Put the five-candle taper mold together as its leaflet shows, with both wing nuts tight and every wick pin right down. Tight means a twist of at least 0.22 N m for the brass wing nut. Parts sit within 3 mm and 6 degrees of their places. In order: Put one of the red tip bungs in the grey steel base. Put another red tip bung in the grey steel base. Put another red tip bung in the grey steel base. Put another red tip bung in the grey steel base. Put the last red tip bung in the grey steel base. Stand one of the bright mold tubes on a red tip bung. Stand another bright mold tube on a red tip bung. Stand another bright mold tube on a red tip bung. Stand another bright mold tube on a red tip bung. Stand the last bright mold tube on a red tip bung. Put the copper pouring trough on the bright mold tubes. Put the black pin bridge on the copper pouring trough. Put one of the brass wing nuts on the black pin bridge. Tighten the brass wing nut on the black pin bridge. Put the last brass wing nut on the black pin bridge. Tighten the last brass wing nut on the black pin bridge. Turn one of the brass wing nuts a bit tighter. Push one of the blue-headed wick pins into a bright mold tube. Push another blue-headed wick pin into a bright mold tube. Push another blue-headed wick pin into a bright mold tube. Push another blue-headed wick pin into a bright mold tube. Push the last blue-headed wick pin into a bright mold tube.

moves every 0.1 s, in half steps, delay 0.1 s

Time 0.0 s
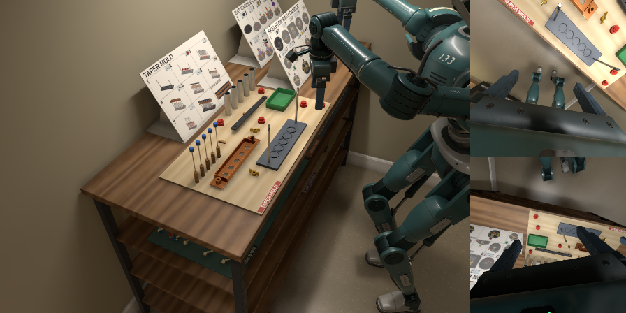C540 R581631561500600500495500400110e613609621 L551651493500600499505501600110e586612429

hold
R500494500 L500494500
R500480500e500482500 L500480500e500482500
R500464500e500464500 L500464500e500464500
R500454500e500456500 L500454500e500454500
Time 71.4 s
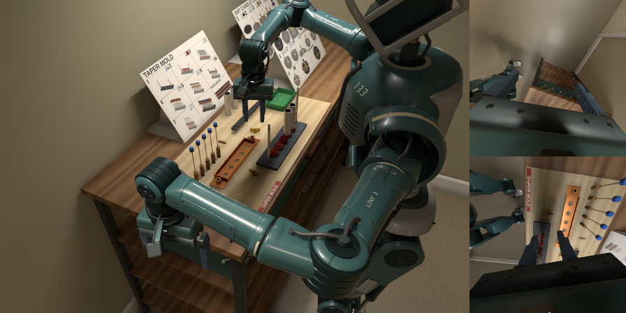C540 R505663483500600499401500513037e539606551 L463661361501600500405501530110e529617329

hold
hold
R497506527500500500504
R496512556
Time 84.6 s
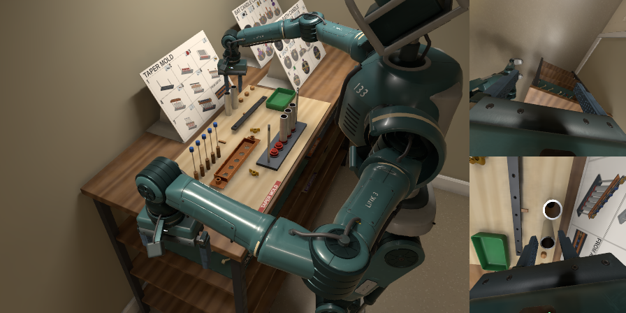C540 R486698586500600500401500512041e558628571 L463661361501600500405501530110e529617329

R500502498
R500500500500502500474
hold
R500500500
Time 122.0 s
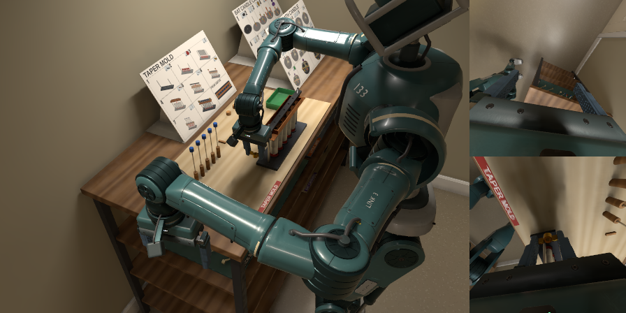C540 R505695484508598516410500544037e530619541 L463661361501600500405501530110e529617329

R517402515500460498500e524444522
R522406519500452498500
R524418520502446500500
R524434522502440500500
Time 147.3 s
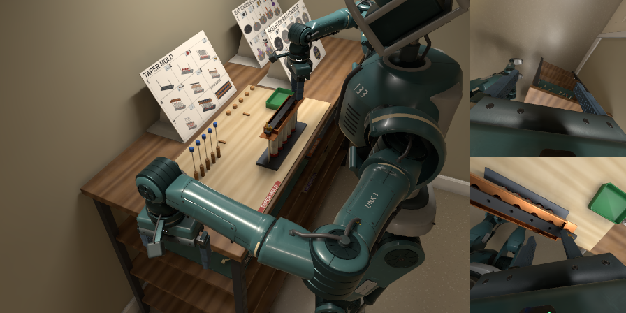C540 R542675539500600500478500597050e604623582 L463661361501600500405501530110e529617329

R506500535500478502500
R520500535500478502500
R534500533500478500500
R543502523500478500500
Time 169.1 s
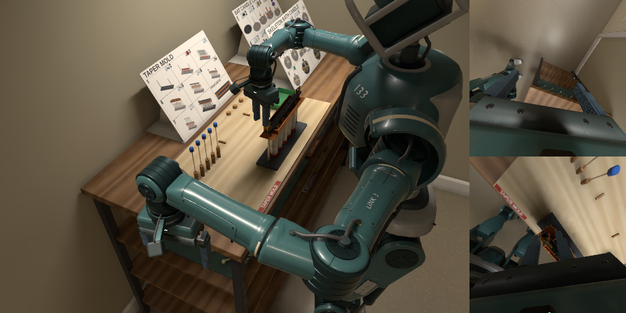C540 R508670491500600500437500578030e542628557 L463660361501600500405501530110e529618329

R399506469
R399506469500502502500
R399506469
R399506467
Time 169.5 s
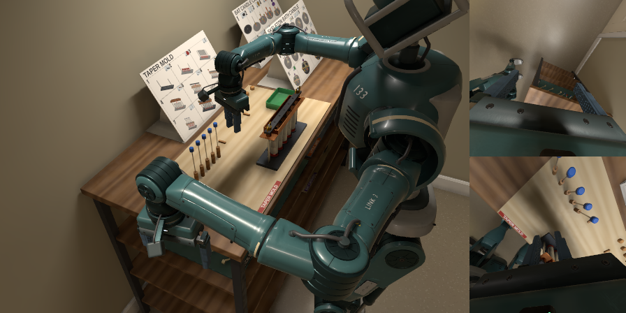C540 R486671484501600500438500578028e531627543 L463661361501600499405501530110e529618329

R399508467
R401508469
R414506475500502502500
R436506481
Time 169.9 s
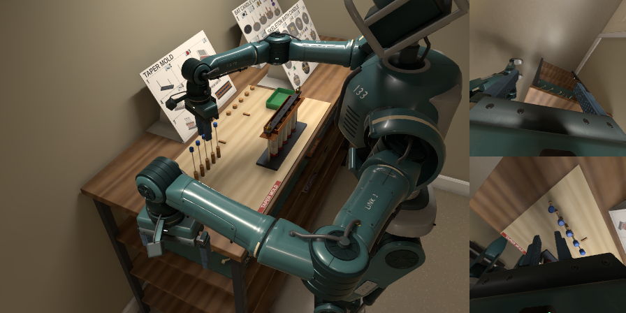C540 R464673477501600500438500579028e523625523 L463661361501600499405501530110e529618329

R466504490
R487502496
hold
hold
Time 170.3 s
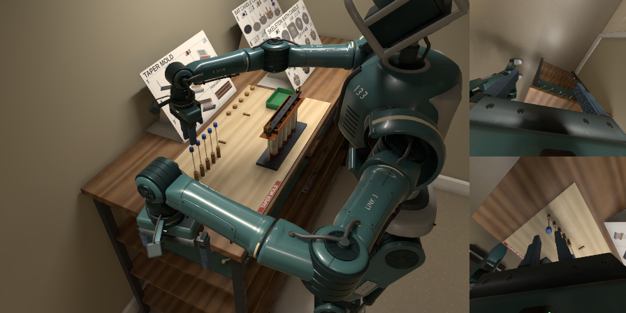C540 R455673474500600500439500579028e521624511 L463661361501600499405501530110e529618329

R498522502
R499542504
R498546502
R500534500
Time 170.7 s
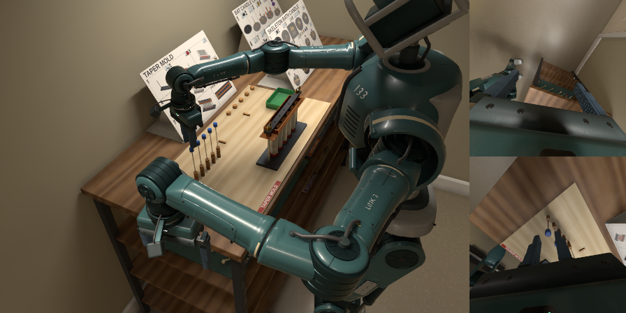C540 R455678475500600501439499579028e521626511 L463661361501600500405501530110e529618329

R500518500
R500506500
R500500500
R500500500500500502472
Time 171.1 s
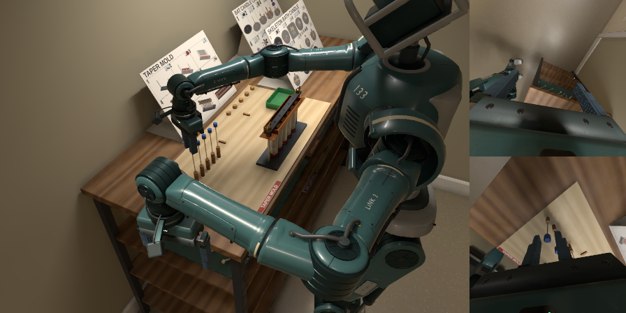C540 R455682475500600500439500579028e521629511 L463661361501600500405501530110e529618329

hold
hold
hold
hold
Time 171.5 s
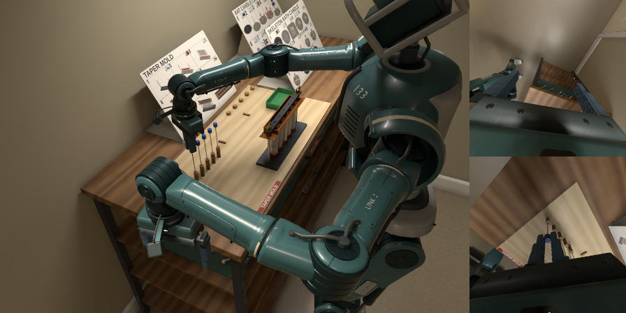C540 R455682475499600500439499579013e521629512 L463661361501600500405501530110e529618329

hold
R500488500
R500472500
R500444500
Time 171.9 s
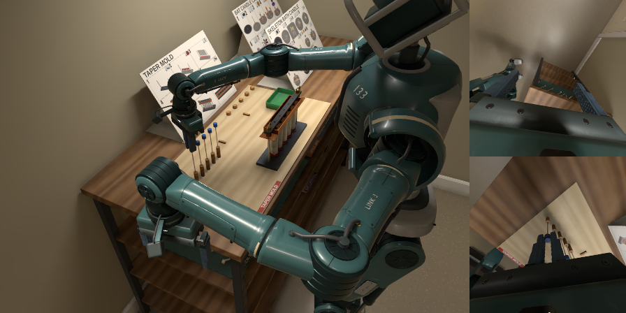C540 R455681475499600501439499579012e521628512 L463661361501600500405501530110e529618329

R502422502
R516410507
R533412514
R559432526
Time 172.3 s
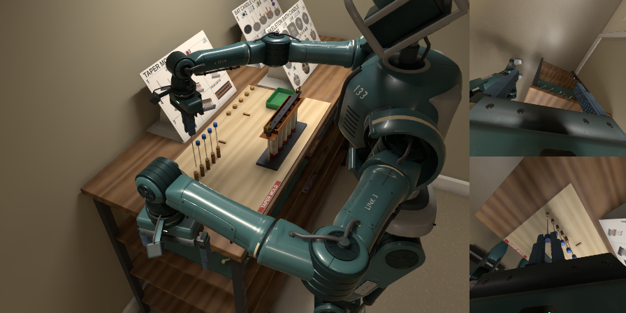C540 R457664476498600501439498579012e521621513 L463661361501600500405501530110e529618329

R579452535
R590464539e536480601
R592466538e543464592
R594468538e547460583
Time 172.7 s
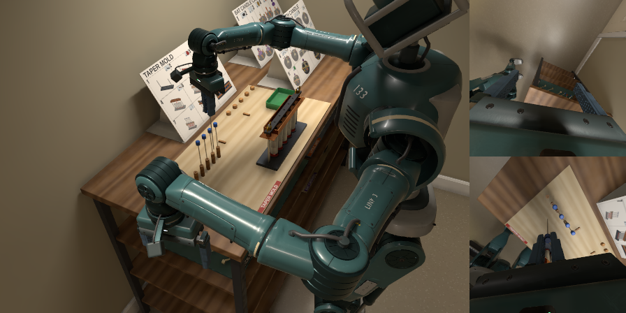C540 R474653483498600501439498579012e527615532 L463661361501600500405501530110e529618329

R592468538e547470573
R593466540e555464569
R593468540e561466566
R592468538
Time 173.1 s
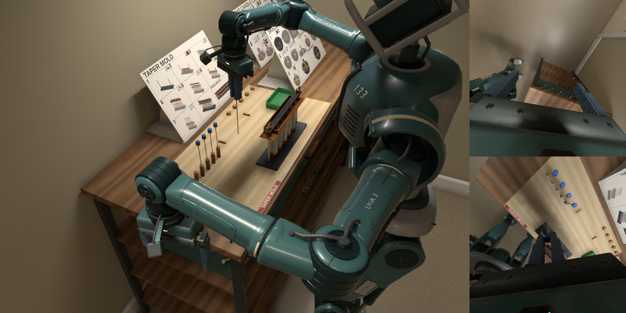C540 R494646492498600501439499579012e538607549 L463661361501600500405501530110e529618329

R592468538
R592466538e568472551
R588470537e569474547
R568490527e553490535
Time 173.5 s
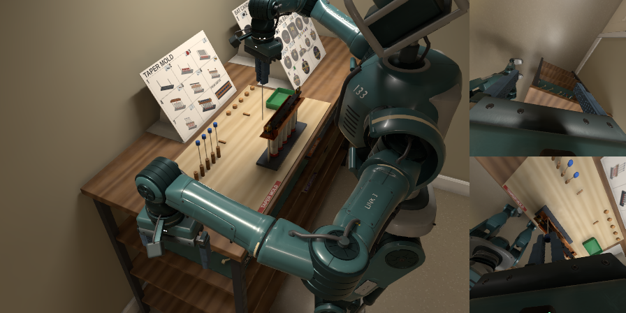C540 R514639500498600500439499579012e551602562 L463661361501600500405501530110e529618329

R542512517
R520514509
hold
hold
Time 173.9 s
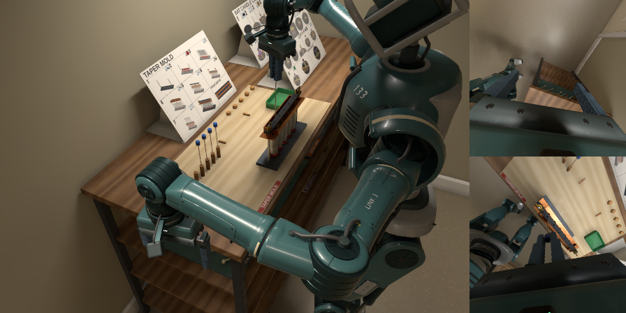C540 R522640504499600500439499579012e559602567 L463661361501600500405501530110e529618329

hold
R498510500
R498520500
R498524500
R498522500500500502500
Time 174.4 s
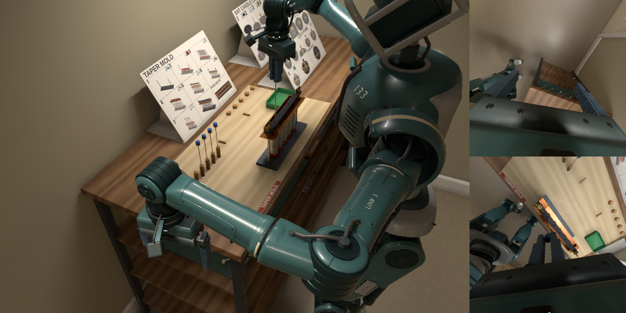C540 R522642504500600500439499579012e559603568 L463661361501600500405501530110e529618329

R498518500
R500514500
R500508500
hold
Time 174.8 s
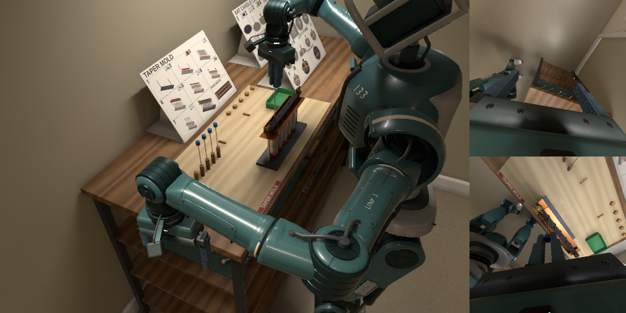C540 R521646504499600500439499579012e559604568 L463661361501600500405501530110e529618329

hold
R500520500
R500542500
R500562500
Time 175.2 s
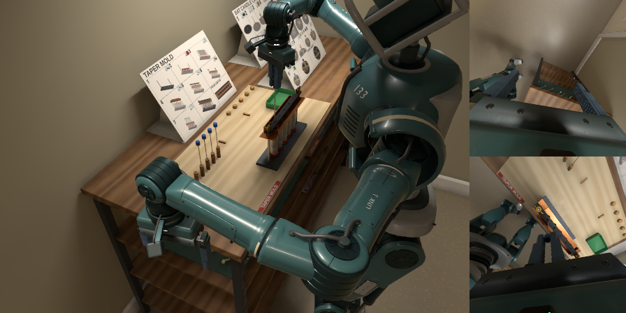C540 R521648504499600500439499579012e559605568 L463661361501600500405501530110e529618329

R500576500
R500582500
R500580500
R500566500
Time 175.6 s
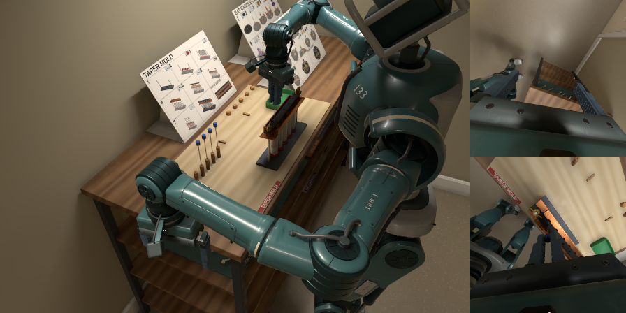C540 R521663504499600500439499579012e558613570 L463661361501600500405501530110e529618329

R500550500500502500500e501514504
R500532500500516500500
R500518500500530500500
R500510500500536500500
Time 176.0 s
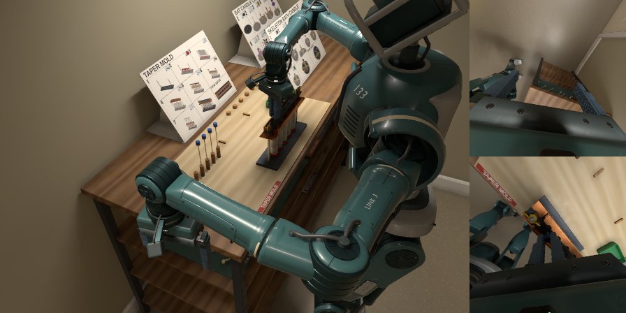C540 R521675504499600500443499582012e558617570 L463661361501600500405501530110e529618329

R500506500500536500500
R500504500500536500500
R500504500500536500500
R500504500500536500500
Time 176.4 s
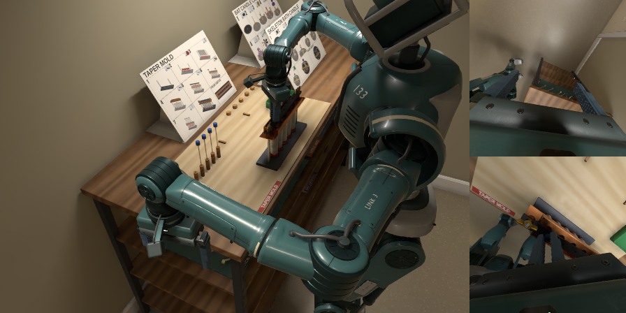C540 R522676504499600501467499594012e558618570 L463661361501600500405501530110e529618329

R500504500500534500500
R500502500500522500500
hold
hold
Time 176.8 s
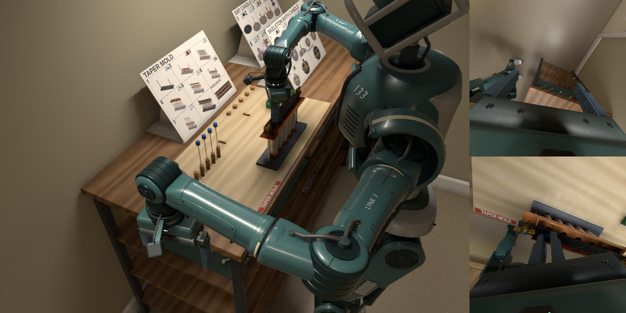C540 R522677504499600501490499600012e557618570 L463661361501600500405501530110e529618329

R500506500
R500512500500500500514
R500510500500500500512
hold
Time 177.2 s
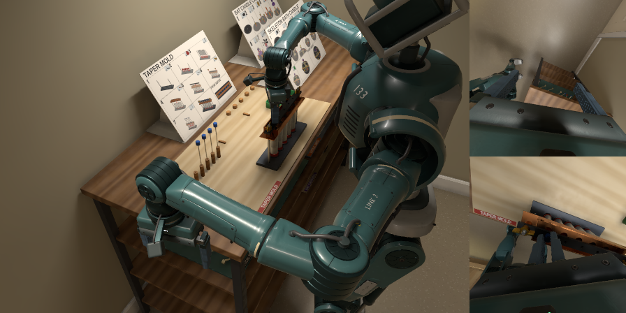C540 R522678504499600501490499600017e557619570 L463661361501600500405501530110e529618329

hold
R500494500
R500470500
R494446499
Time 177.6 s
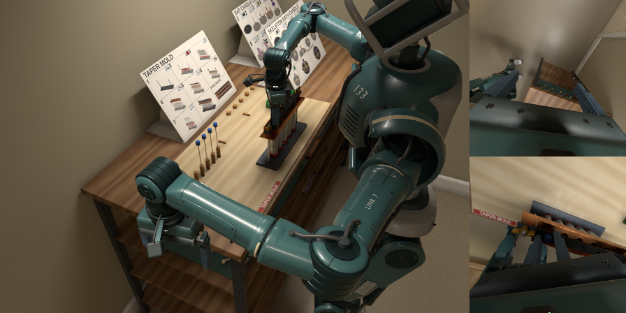C540 R522678504499600501490499600024e557619570 L463661361501600500405501530110e529618329

R463446488500494500500
R431460476500486500504e456476467
R409482469500484500500e441482452
R398502465500482500500
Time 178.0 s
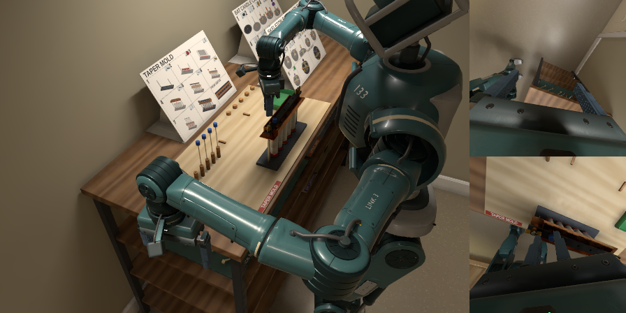C540 R511667500499600501484499599028e549613563 L463661361501600499405501530110e529618329

R394512464500482500500
R394516466500482500500
R394516466500480500500
R394514466498480500500
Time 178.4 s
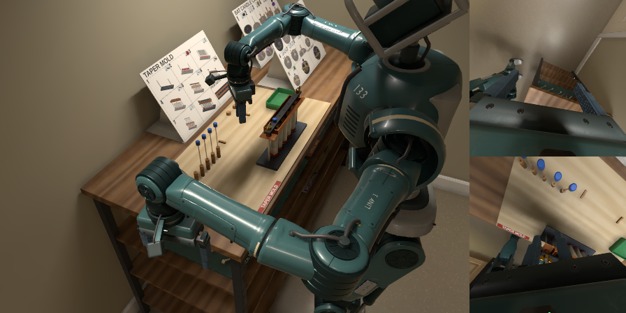C540 R491669494500600501473499596028e538614552 L463661361501600499405501530110e529618329

R394514464498482502500
R396514466500482502500
R412514471500484502500
R431510478500488502500
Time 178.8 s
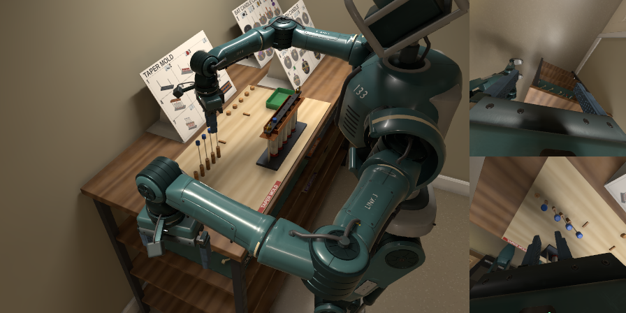C540 R466672485501600500458500591028e525618529 L463661361501600499405501530110e529618329

R461506489
R487504496500498502500
hold
hold
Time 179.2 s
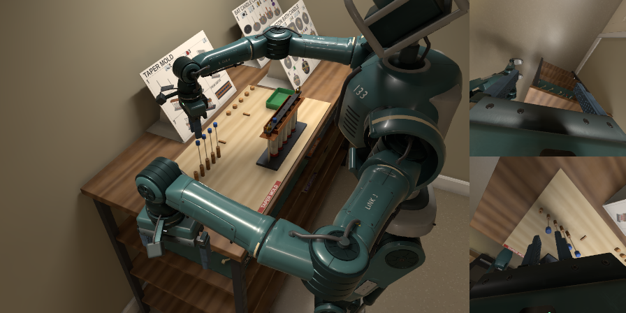C540 R460673482500600500454500589028e523619523 L463661361501600499405501530110e529618329

hold
hold
R498520502
R498540502
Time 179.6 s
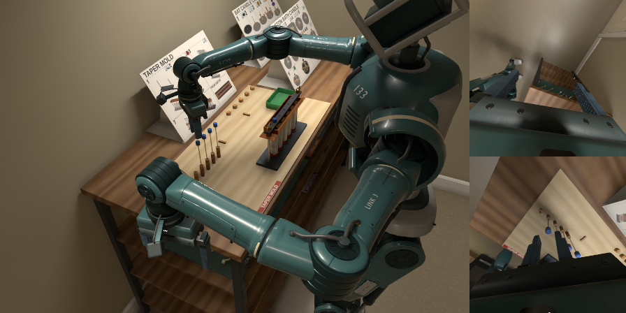C540 R459674483499600500454499589028e523619523 L463661361501600500405501530110e529618329

R498544500
R500534500
R500518500
hold
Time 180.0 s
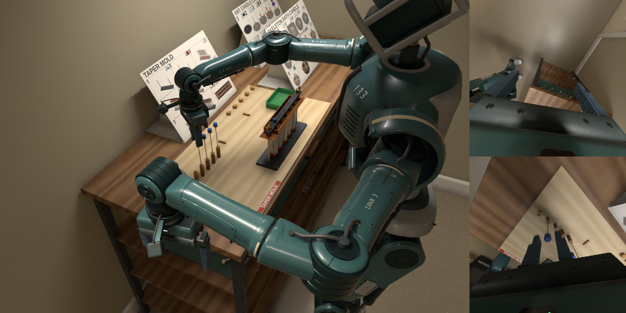C540 R459682483500600500454500589028e523623523 L463661361501600500405501530110e529618329

hold
R500500500500500500472
hold
hold
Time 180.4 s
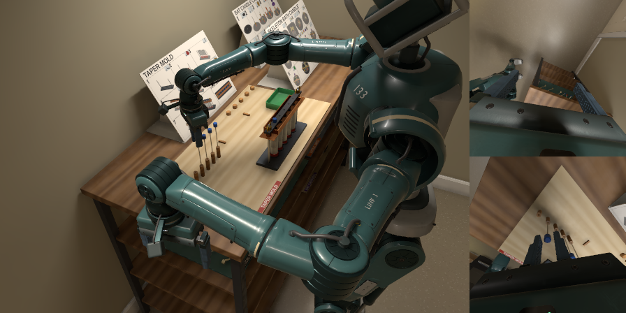C540 R459682483500600500454499589015e523624523 L463661361501600500405501530110e529618329

hold
hold
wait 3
R500492500
R500480500
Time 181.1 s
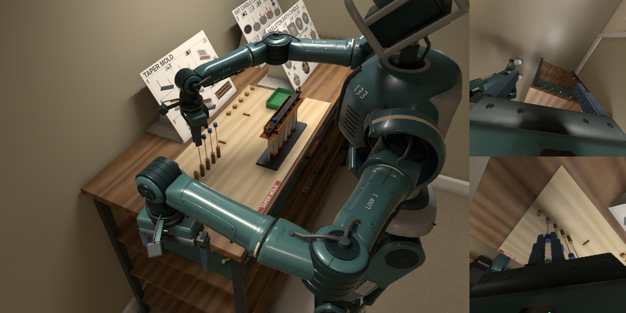C540 R459682483500600500454499589012e523624523 L463661361501600500405501530110e529618329

R500456500
R500434502
R507414503
R519406507
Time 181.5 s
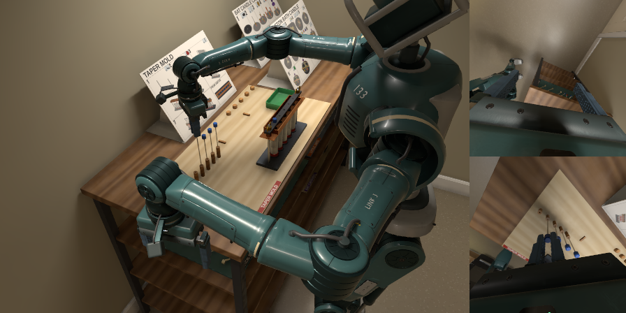C540 R459671483500600500454500589012e523619523 L463661361501600500405501530110e529618329

R544416519
R568434530
R582448538
R588456537
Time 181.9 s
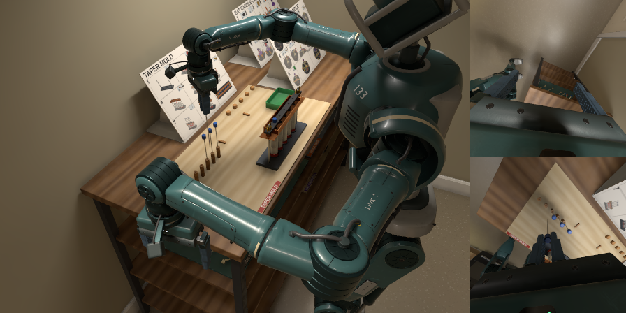C540 R470654488499600501454499589012e528610533 L463661361501600500405501530110e529618329

R590460539
R592464538
R594470540e559482569
R594472540
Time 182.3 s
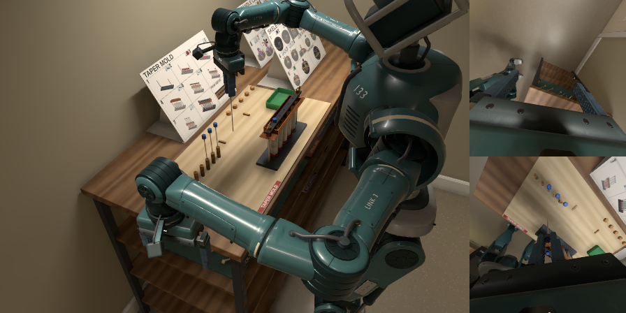C540 R490646496499600500454499589012e538606549 L463661361501600500405501530110e529618329

R595476542
R595480542
R597486542
R594490540
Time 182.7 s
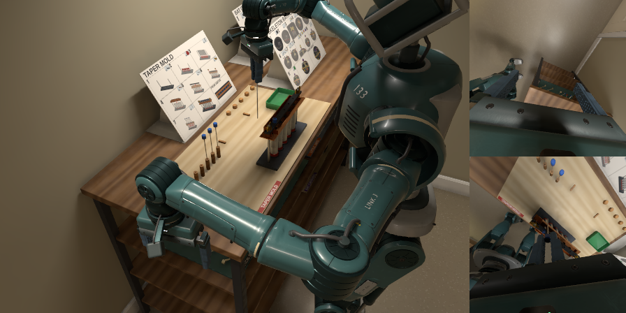C540 R510641506499600500454499589012e552604563 L463661361501600500405501530110e529618329

R581494534
R561496526
R535500514
hold
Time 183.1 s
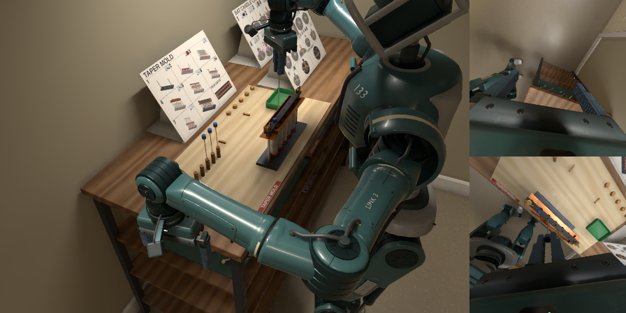C540 R526639512499600500454500589012e566605572 L463661361501600500405501530110e529618329

hold
hold
R498510500
R498520500
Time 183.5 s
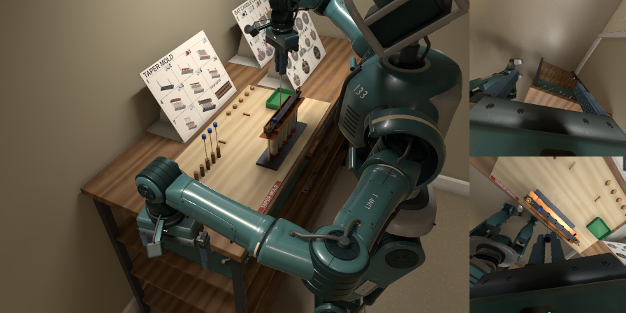C540 R526640513500600500454500589012e567606573 L463661361501600500405501530110e529618329

R498522500
R498520500
R500518500
R500516500
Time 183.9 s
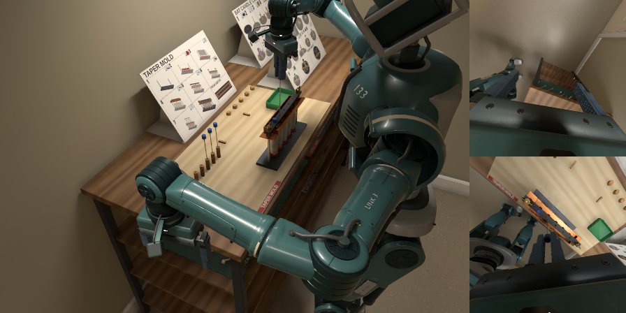C540 R526644513500600500454500589012e567608573 L463661361501600500405501530110e529618329

R500508500500500502500
R500502500
hold
hold
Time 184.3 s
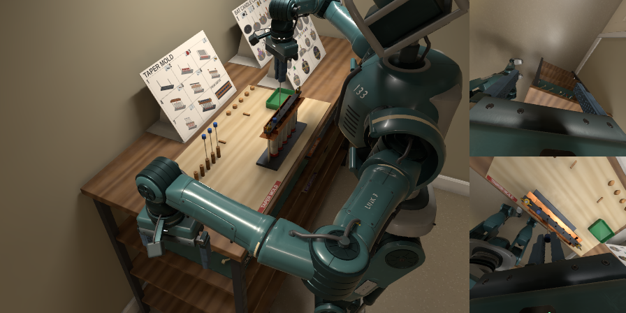C540 R526646513499600500454499589012e567609573 L463661361501600500405501530110e529618329

R500520500
R500542500e505510503
R500562500
R500574500
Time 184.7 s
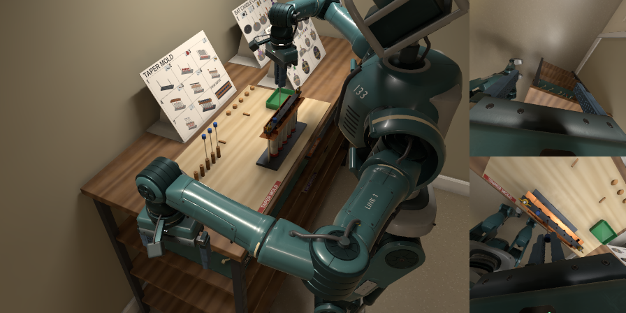C540 R526652513499600500454499589012e567610574 L463661361501600500405501530110e529618329

R500582500
R500582500
R500568500
R500550500500498500500
